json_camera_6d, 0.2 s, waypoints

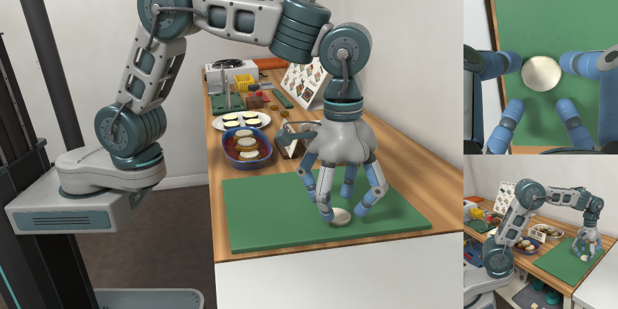R 189 83 599, 8 90 42, 62 -38 69, 60, tips 0 -40 158, 39 0 158, 0 39 158, -39 0 158. Base. Camera 390, -8 -91 -42
{"arm": {"position": [0.189, 0.083, 0.599], "rotation": [-0.779, -0.201, 0.593, 0.621, -0.376, 0.688], "gripper": 0.060, "thumb": [0.000, -0.040, 0.158], "index": [0.039, 0.000, 0.158], "middle": [0.000, 0.039, 0.158], "ring": [-0.039, 0.000, 0.158]}, "base": [0.000, 0.000, 0.000]}

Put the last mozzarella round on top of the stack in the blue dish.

{"arm": {"position": [0.190, 0.095, 0.605], "rotation": [-0.779, -0.201, 0.593, 0.621, -0.376, 0.688], "gripper": 0.050, "thumb": [0.000, -0.035, 0.158], "index": [0.034, 0.000, 0.158], "middle": [0.000, 0.034, 0.158], "ring": [-0.034, 0.000, 0.158]}, "base": [0.000, 0.000, 0.000]}
